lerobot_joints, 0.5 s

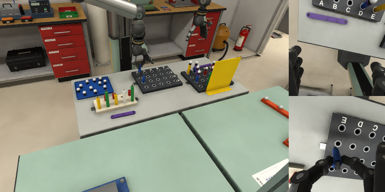R joints 89 37 -109 111 -67 -6 64, 451 -143 968, -1 7 -100, -16 98 8, 11, tips 0 -14 145, 23 83 144, 0 14 146, -23 83 144. L joints 118 61 -130 126 -70 2 -120, 414 318 1052, 0 0 -100, 0 -100 0, 126, tips 0 76 145, 23 -74 147, 0 -74 147, -23 -74 147. Torso joints 873. Base. Camera 1276 -611 1540, -64 40 -65, 50 87 4
{"right_j1.pos": 88.8, "right_j2.pos": 36.6, "right_j3.pos": -109.4, "right_j4.pos": 111.4, "right_j5.pos": -67.5, "right_j6.pos": -6.4, "right_j7.pos": 64.0, "right_grip.pos": 9, "right_thumb_x.pos": 0.0, "right_thumb_y.pos": -14.4, "right_thumb_z.pos": 144.5, "right_index_x.pos": 23.0, "right_index_y.pos": 83.3, "right_index_z.pos": 143.5, "right_middle_x.pos": 0.0, "right_middle_y.pos": 14.1, "right_middle_z.pos": 146.0, "right_ring_x.pos": -23.0, "right_ring_y.pos": 83.3, "right_ring_z.pos": 143.5, "left_j1.pos": 118.0, "left_j2.pos": 61.1, "left_j3.pos": -130.2, "left_j4.pos": 125.5, "left_j5.pos": -70.0, "left_j6.pos": 2.1, "left_j7.pos": -119.9, "left_grip.pos": 100, "left_thumb_x.pos": 0.0, "left_thumb_y.pos": 75.7, "left_thumb_z.pos": 144.9, "left_index_x.pos": 23.0, "left_index_y.pos": -74.0, "left_index_z.pos": 146.6, "left_middle_x.pos": 0.0, "left_middle_y.pos": -74.0, "left_middle_z.pos": 146.6, "left_ring_x.pos": -23.0, "left_ring_y.pos": -74.0, "left_ring_z.pos": 146.6, "t1.pos": 872.9, "forward.pos": 0.0, "left.pos": 0.0, "turn_left.pos": 0.0}

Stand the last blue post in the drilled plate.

{"right_j1.pos": 84.8, "right_j2.pos": 27.4, "right_j3.pos": -108.8, "right_j4.pos": 114.0, "right_j5.pos": -67.7, "right_j6.pos": -11.9, "right_j7.pos": 82.3, "right_grip.pos": 0, "right_thumb_x.pos": 0.0, "right_thumb_y.pos": 0.9, "right_thumb_z.pos": 137.9, "right_index_x.pos": 23.0, "right_index_y.pos": 87.9, "right_index_z.pos": 139.5, "right_middle_x.pos": 0.0, "right_middle_y.pos": -8.7, "right_middle_z.pos": 135.2, "right_ring_x.pos": -23.0, "right_ring_y.pos": 87.9, "right_ring_z.pos": 139.5, "left_j1.pos": 118.2, "left_j2.pos": 61.1, "left_j3.pos": -130.1, "left_j4.pos": 125.6, "left_j5.pos": -70.1, "left_j6.pos": 2.3, "left_j7.pos": -119.8, "left_grip.pos": 100, "left_thumb_x.pos": 0.0, "left_thumb_y.pos": 75.7, "left_thumb_z.pos": 144.9, "left_index_x.pos": 23.0, "left_index_y.pos": -74.0, "left_index_z.pos": 146.6, "left_middle_x.pos": 0.0, "left_middle_y.pos": -74.0, "left_middle_z.pos": 146.6, "left_ring_x.pos": -23.0, "left_ring_y.pos": -74.0, "left_ring_z.pos": 146.6, "t1.pos": 871.9, "forward.pos": -0.1, "left.pos": 0.0, "turn_left.pos": 0.0}
